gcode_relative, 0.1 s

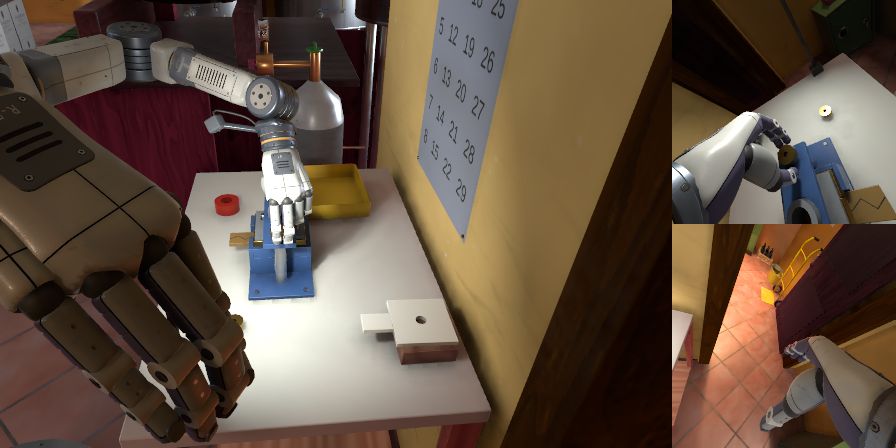R 624 -35 399, 0 0 -100, 100 0 0, 96, tips 15 -12 123, 21 106 124, 4 106 125, -13 107 122, -28 104 102. L 446 437 124, 0 1 -100, -62 79 1, 38, tips 15 -20 125, 23 -73 125, 6 -73 125, -10 -40 66, -22 -39 60. Base. Camera 785 -161 598, -30 77 -56, 92 38 3

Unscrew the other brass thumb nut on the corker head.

T2 G91 G1 X0.0 Y-0.3 Z-0.3 A0.0 B0.0 C-11.3 S37.7
